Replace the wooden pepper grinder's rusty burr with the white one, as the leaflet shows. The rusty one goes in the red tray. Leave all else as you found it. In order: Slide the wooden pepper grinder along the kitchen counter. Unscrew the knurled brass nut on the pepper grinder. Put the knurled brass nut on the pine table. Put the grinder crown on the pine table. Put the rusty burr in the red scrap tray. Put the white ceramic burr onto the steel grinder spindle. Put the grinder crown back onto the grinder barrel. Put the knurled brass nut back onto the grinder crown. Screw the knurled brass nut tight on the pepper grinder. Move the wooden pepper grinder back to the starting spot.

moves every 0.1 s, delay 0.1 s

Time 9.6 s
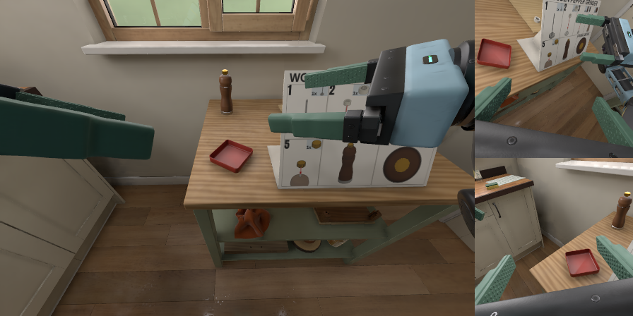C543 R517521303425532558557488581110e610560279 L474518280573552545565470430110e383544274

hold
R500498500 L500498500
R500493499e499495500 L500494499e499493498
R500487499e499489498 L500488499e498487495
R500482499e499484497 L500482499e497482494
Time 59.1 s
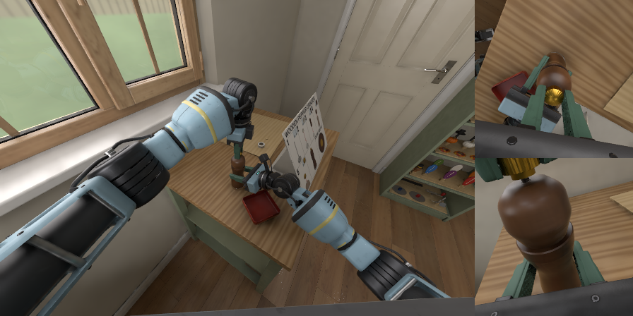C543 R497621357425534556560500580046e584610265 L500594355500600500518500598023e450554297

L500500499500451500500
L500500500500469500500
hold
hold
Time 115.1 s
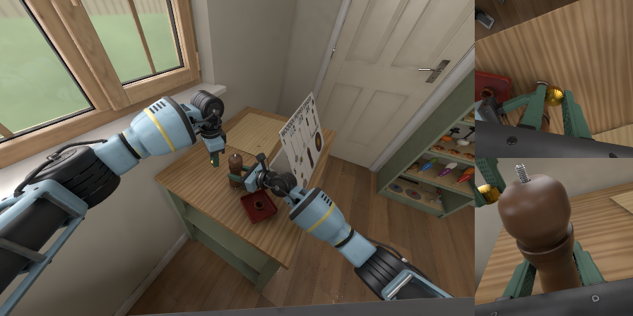C543 R494621358424534555559500581046e583609267 L479598352500600500459500591023e424557298

L529466507
L535477508500501500500
L534486507
L527492505
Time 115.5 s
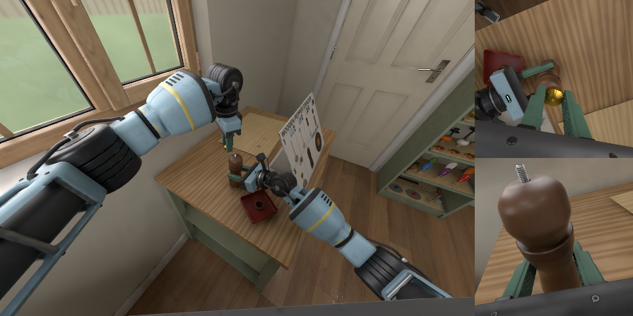C543 R494621358424534555559500581046e583609267 L492585355500600500460501592023e438546299

L514497503
L504499501500501500500
hold
hold
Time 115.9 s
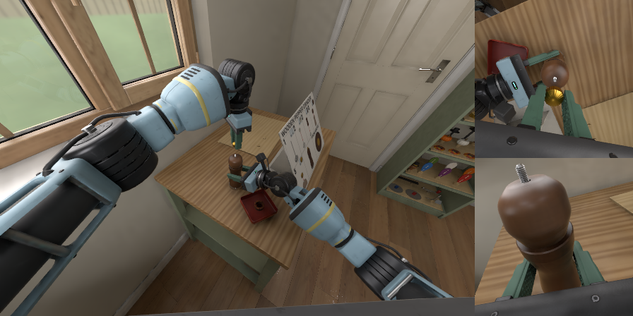C543 R494621358424534555559500581046e583609267 L498583355500600500461500592023e448543298

L499509501500496500500
L498517501500492500500
L498518500500492500500
L499514500501495500500
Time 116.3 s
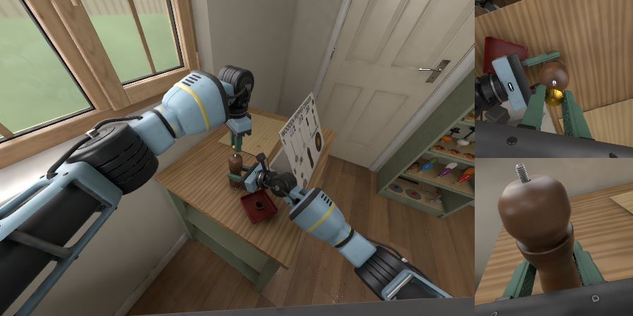C543 R494621358424534555559500581046e583609267 L497588356500600499454501589023e447545298

L500512500
L500510500500499500500
L500509500
L500509500500504500500
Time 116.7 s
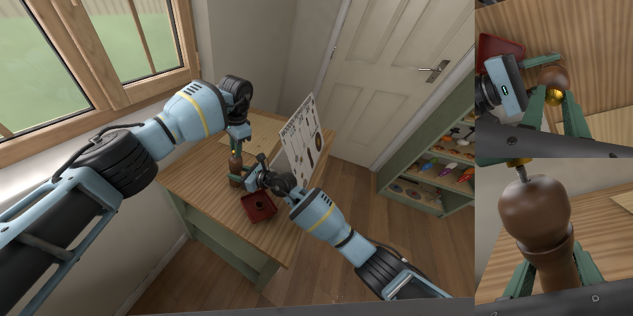C543 R494621358424534555559500581046e583609267 L497593356500600500451500587023e446548299

L500506500500523500500
L500503500500543500500
L500503500499553500500
L500503501499555500500
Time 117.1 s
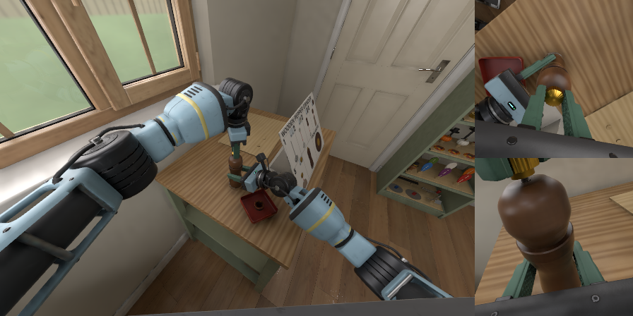C543 R494621358424534555559500581046e583609268 L497594356500600500492500600023e446549299

L500503500499555500500
L500503500499555500500
L500503500499555500500
L500503500499555500500
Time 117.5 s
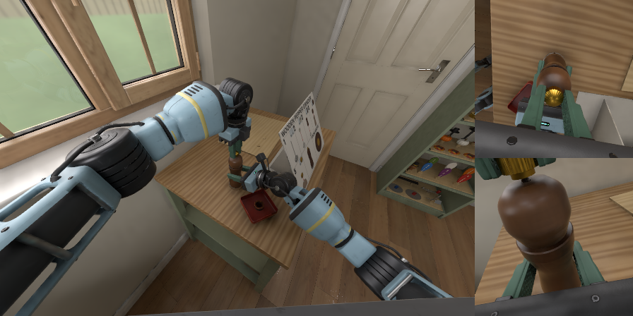C543 R494621358424534555559500581046e583609267 L497594356500600500568500573023e446548299

L500503500499555500500
L500503500499555500500
L500503500499555500500
L500503500499555500500
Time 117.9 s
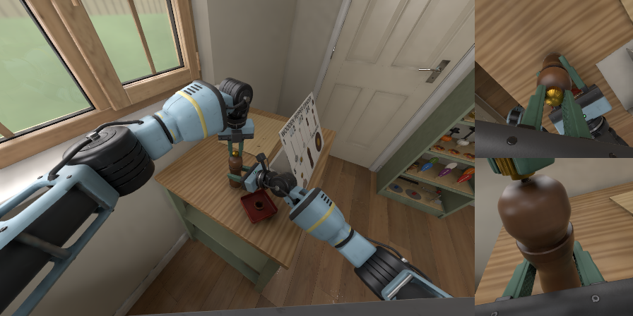C543 R494621358424534555559500581046e583609267 L497594356500600500600500500023e445547299

L500503500499556500500
L500503500499556500500
L500503500499555500500
L500503500499555500500
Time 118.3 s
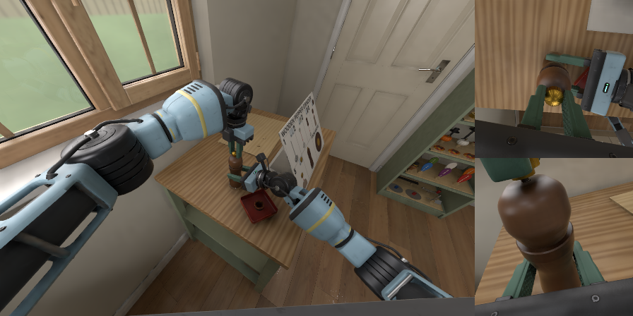C543 R494621358424534555559500581046e583609267 L497594356500600500567500426023e445546299

L500503500499555500500
L500503500499555500500
L500503500499555500500
L500503500499555500500
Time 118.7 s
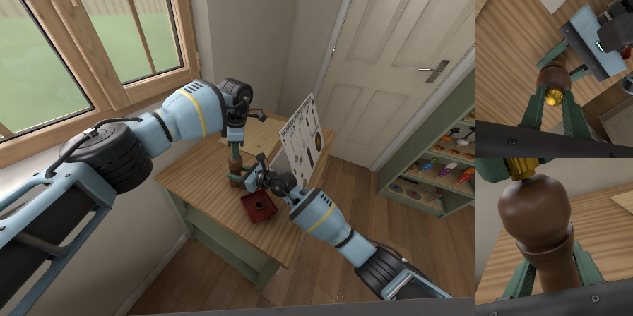C543 R494621358424534555559500581046e583609267 L497594356500600501491501400023e445545299

L500503500499555500500
L500503500499555500500
L500503501499555500500
L500503501499556500500
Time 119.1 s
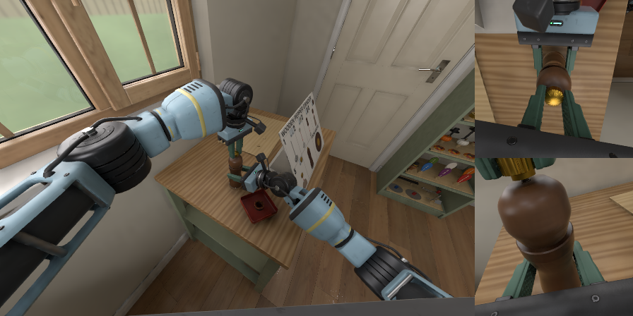C543 R494621358424534555559500581046e583609267 L497594356500600501421501439023e445545299

L500503500499556500500
L500503500499555500500
L500503500499555501500
L500503500499551501500
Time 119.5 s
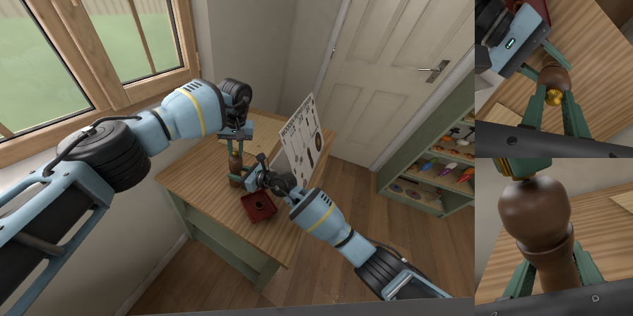C543 R494621358424534555559500581046e583609268 L497594356501600500402501518023e445544299

L500503500500532500500
L500503500500512500500
L500503501
hold
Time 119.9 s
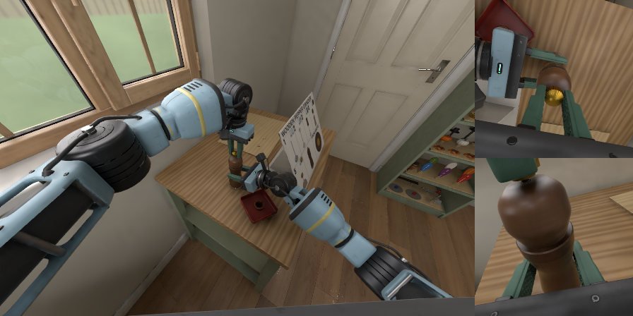C543 R494621358424534555559500581046e583609267 L497594356500600500416500554023e445544299

hold
L500503500500500500510
hold
hold
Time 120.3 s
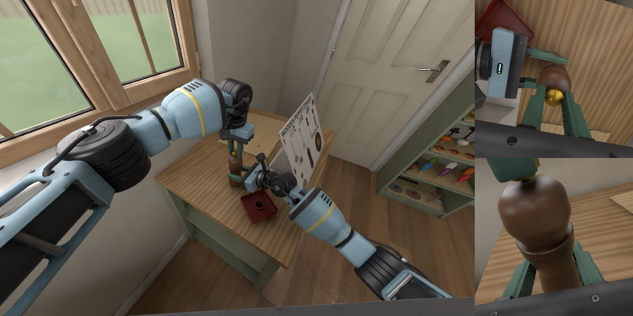C543 R494621358424534555559500581046e583609267 L497595356500600500416500554029e445544299

hold
L500500500500496500500
L500500500500477500500
L500500500500457500500
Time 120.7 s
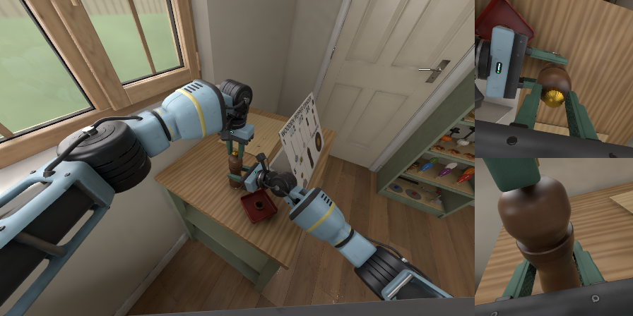C543 R494621358424534555559500581046e583609267 L497595356500600500412500547033e445544299

L500500500501448501500
L500500501501446501500
L500500500500446500500
L500500500500445500500
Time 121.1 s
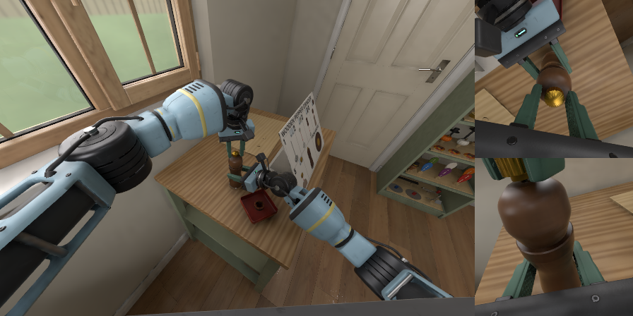C543 R494621358424534555559500581046e583609267 L497595356500600500404500472033e445544299

L499500500501445500500
L500500500501446500500
L500500500501446500500
L501500500500446500500
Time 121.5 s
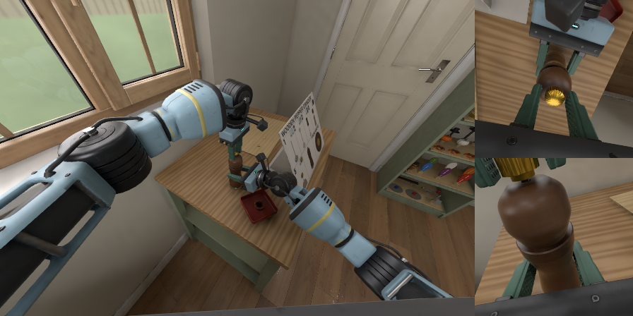C543 R494621358424534555559500581046e583609267 L497595356500600500456500410033e445544299

L500500500500445500500
L500500500501445500500e500505500
L500500500501446500500
L500500500500446500500
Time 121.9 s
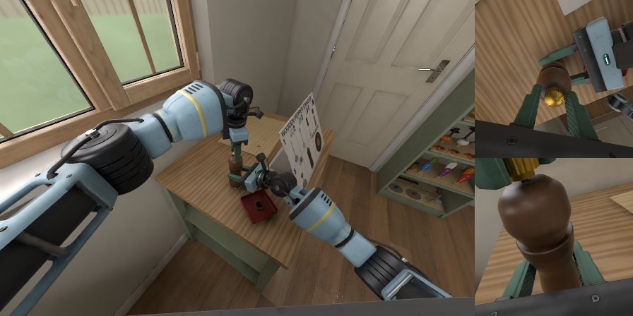C543 R494621358424534555558500581046e583609267 L497595356500600500537500407033e445546299

L499500500500446500500
L500500500501446501500
L500500500501446501500
L500500500500445500500
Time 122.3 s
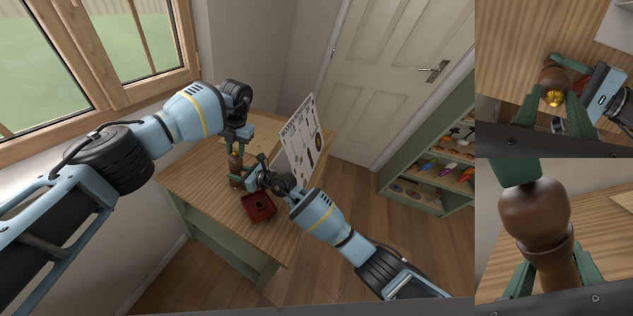C543 R494621358424534555559500581046e583609267 L497595356500600500593500464033e445546299

L500500500500445500500
L500500500501446500500
L500500500501446500500
L500500500500445500500
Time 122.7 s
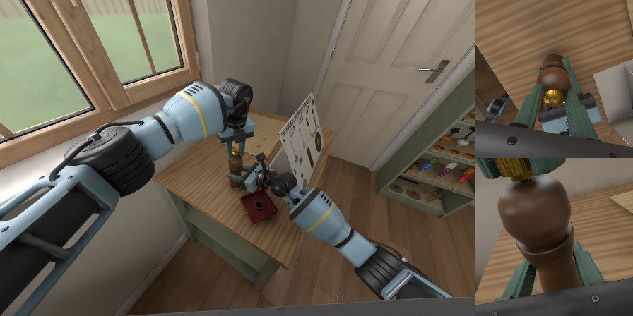C543 R494621358424534555559500581046e583609267 L497595356500600500590500544033e445547299

L500500500500445500500
L500500500500446501500
L500500500500446501500
L501500500501446500500
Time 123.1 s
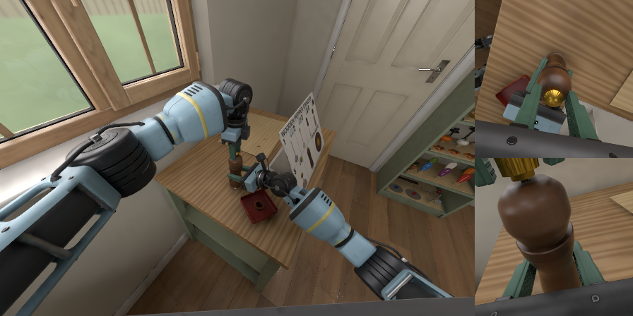C543 R494621358424534555559500581046e583609267 L497595356500600500528500596033e446547299

L500500500501446500500
L499500500500449500500
L500500500500468500500
hold
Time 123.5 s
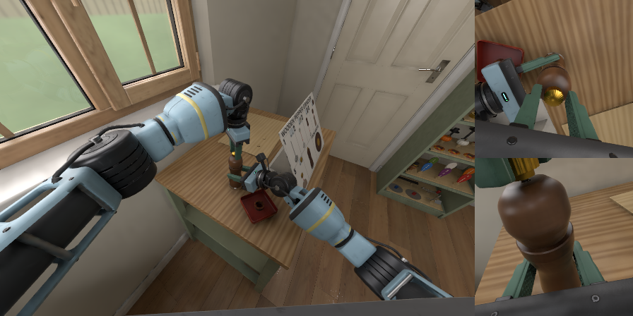C543 R494621358424534555559500581046e583609267 L497595356500600500454500589033e446548299

hold
hold
L500500500500500500467
hold
hold
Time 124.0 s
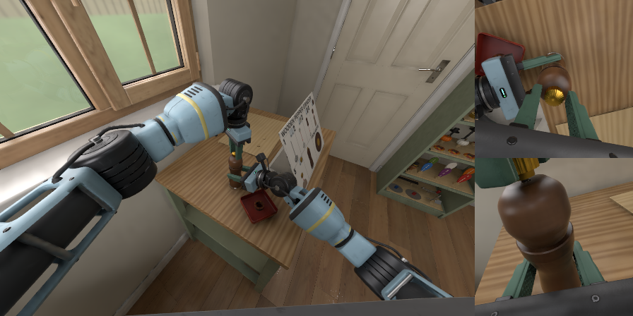C543 R494621358424534555559500581046e583609267 L497595356500600500451500587029e446548299

hold
L500500500500512500500
L500500500500534500500
L500500500499550500500
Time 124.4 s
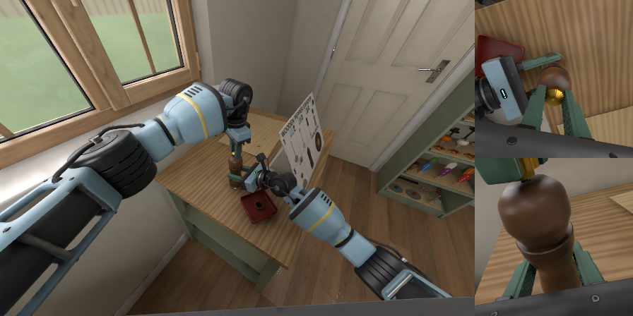C543 R494621358424534555559500581046e583609267 L497595356500600500457500590023e446548299

L500500500499554500500
L500500500500554500500
L499500500499554500500
L499500500499554500500
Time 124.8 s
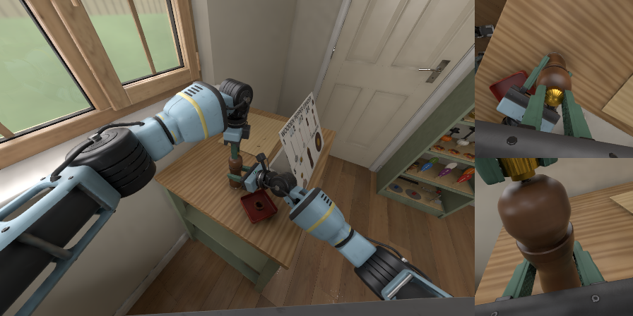C543 R494621358424534555559500581046e583609267 L497595356500600500534500594023e445547299

L500500500499555500500
L500500500499555500500
L500500500499554500500
L500501500499554500500
